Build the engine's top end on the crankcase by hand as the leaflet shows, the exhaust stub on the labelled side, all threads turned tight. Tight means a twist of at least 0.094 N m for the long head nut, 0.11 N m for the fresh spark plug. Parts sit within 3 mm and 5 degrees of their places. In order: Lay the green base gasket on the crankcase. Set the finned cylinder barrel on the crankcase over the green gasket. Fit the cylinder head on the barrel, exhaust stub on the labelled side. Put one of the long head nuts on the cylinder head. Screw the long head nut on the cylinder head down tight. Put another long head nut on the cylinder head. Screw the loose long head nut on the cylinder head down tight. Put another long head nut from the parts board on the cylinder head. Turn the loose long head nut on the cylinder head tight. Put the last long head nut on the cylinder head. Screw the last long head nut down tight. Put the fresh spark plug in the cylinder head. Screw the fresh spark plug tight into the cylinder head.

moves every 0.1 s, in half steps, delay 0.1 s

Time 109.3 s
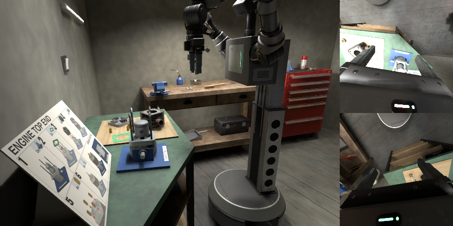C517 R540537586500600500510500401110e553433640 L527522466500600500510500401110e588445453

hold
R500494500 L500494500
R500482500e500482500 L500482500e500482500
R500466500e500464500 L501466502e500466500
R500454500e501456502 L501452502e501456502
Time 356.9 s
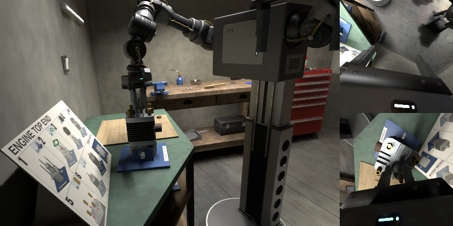C517 R469552438500600500438499421030e478454493 L553502340500600500551500414110e614425353

R500500500500466500500
hold
hold
R500498500500500500469
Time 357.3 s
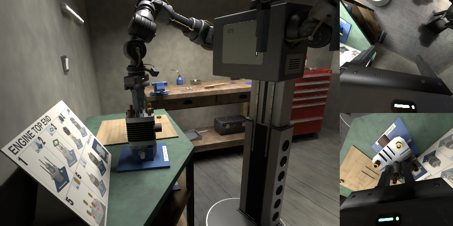C517 R469553438500600500465500406030e479453493 L553502340500600500551500414110e614425353

hold
R501500502
hold
hold
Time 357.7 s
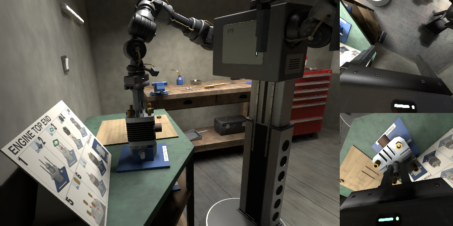C517 R469553438500600500465500406019e479453493 L553502340500600500551500414110e614425353

hold
R500500500500544500500
R500500500500588500500
R500500500500602500500
R500500500500602500500
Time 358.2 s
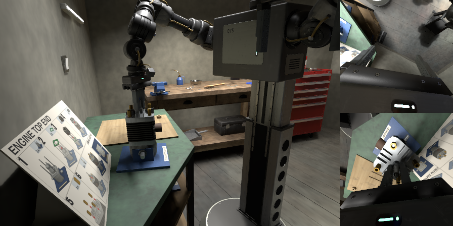C517 R469553438500600500438500422019e478455494 L553502340500600500551500414110e614425353

R500500500500602500500
R500500500500604500500
R500500500500602500500
R500500500500602500500
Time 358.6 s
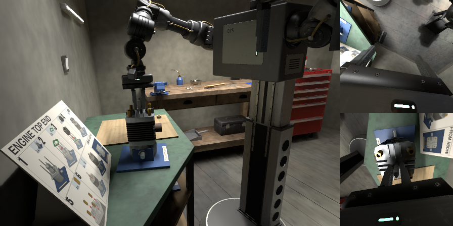C517 R469553438500600500401500488019e475460495 L553502340500600500551500414110e614425353

R500500500500602500500e496510501
R500500500500604500500e500502500
R500500500500604500500e502496499
R500500500500602500500
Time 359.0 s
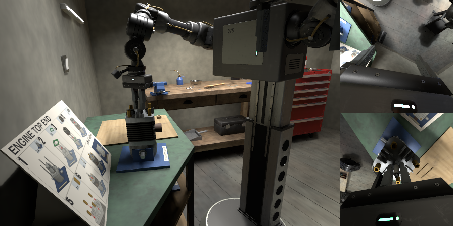C517 R469553438500600500421500561019e474463495 L553502340500600500551500414110e614425353

R500500500500602500500e500500500
R500500500500604500500e501500497
R498500501500602500500e502496499
R498500501500602500500
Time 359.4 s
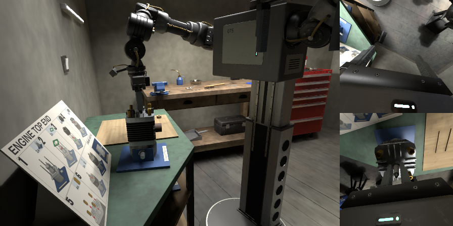C517 R469553438500600500487500599019e474463495 L553502340500600500551500414110e614425353

R498500501501602502500e500498500
R498500501500602500500e502494499
R498500501500602500500e502496499
R499500503501598502500e500500500
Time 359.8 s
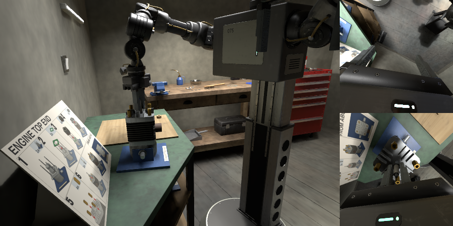C517 R469553438500600500559500581019e474463496 L553502340500600500551500414110e614425353

R499500503500572500500
R501498502500542500500
R501498502500528500500
R501498502500524500500e503494497
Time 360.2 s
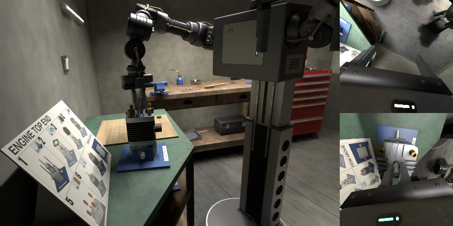C517 R469553438500600500592500538019e473464496 L553502340500600500551500414110e614425353

R501498502500520500500
R501498502500512500500e505490496
R501498502502510499500
R501500502500500500500
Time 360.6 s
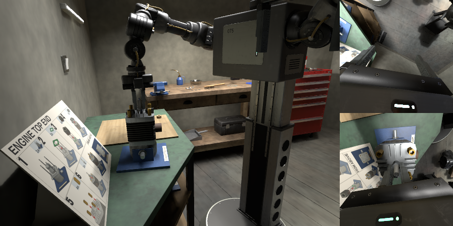C517 R469553438500600500597500525019e474463496 L553502340500600500551500414110e614425353

hold
hold
hold
hold
R501500502500508500500
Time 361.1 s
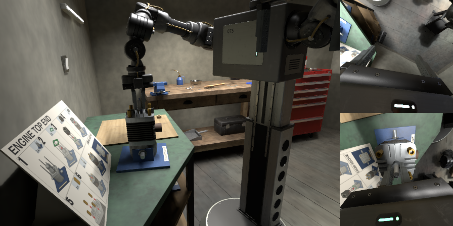C517 R469553438500600500597500525019e474463496 L553502340500600500551500414110e614425353

R501500502500516500500
hold
R501500502500506500500
hold
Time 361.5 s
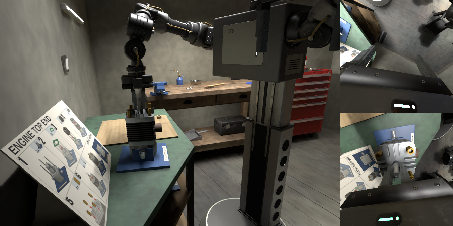C517 R469553438500600500598500518019e474463496 L553502340500600500551500414110e614425353

hold
R501500502500500500511
hold
hold
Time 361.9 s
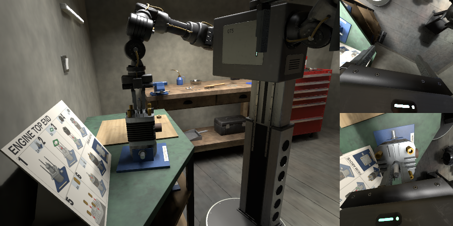C517 R469553438500600500598500518028e474463496 L553502340500600500551500414110e614425353

hold
hold
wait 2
R500474500
R501448502500500500529
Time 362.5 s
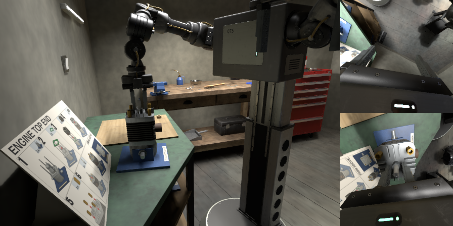C517 R469552438500600500598500518030e474463496 L553502340500600500551500414110e614425353

R507420506e518432512
R515406516e524414523
R531408535e518422540
R543422550e512432553
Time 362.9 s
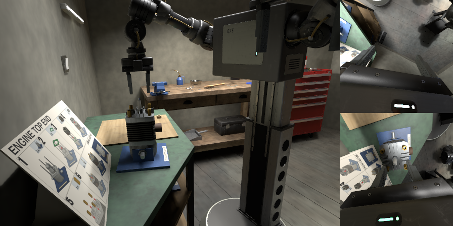C517 R471535440500600499598500518059e477450499 L553502340500600500551500414110e614425353

R540444547e514442546
R529462536e511458534
R516482519
hold
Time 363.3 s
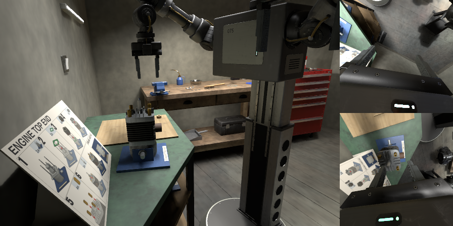C517 R479524449500600499598500518059e479438509 L553502340500600500551500414110e614425353

R500500500
hold
hold
hold
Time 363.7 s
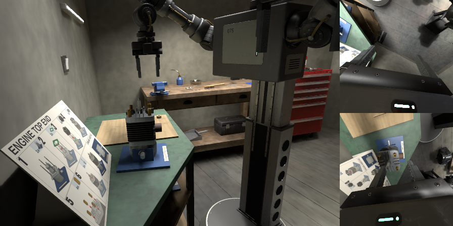C517 R479524449500600500598500518059e479437510 L553502340500600500551500414110e614425353

hold
hold
hold
hold
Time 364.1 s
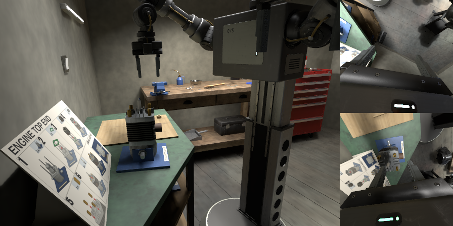C517 R479524449500600500598500518059e479437510 L553502340500600500551500414110e614425353

R500500500
hold
hold
hold
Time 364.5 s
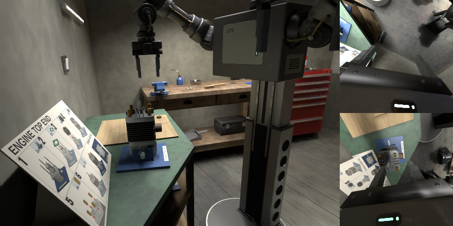C517 R479524449500600500598500518059e479437510 L553502340500600500551500414110e614425353

hold
hold
hold
hold
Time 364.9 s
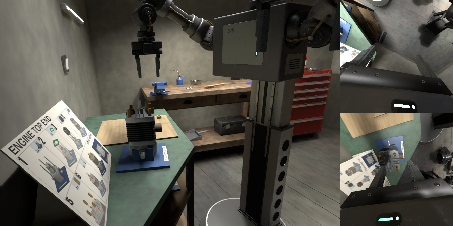C517 R479524449500600500598500518059e479437510 L553502340500600500551500414110e614425353

done
